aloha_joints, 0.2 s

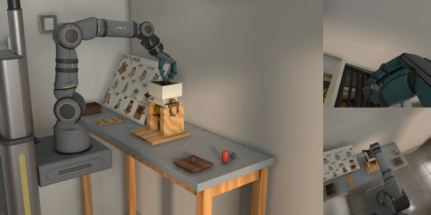R joints 32 -5 30 101 -11 54 32, 475 -25 247, -5 8 -100, 88 -47 -8, 7, tips 13 29 104, 20 48 106, 6 49 105. Torso joints 460. Base. Camera -492 -1412 610, 54 79 -28, 83 -56 -1
[0.557, -0.091, 0.515, 1.767, -0.198, 0.935, 0.550, 0.09, 0.013, 0.029, 0.104, 0.020, 0.048, 0.106, 0.006, 0.049, 0.105, 0.460, 0.000, 0.000, 0.000]

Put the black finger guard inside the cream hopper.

[0.556, -0.108, 0.520, 1.802, -0.215, 0.899, 0.568, 0.00, 0.014, 0.037, 0.102, 0.020, 0.045, 0.104, 0.005, 0.046, 0.104, 0.460, 0.000, 0.000, 0.000]
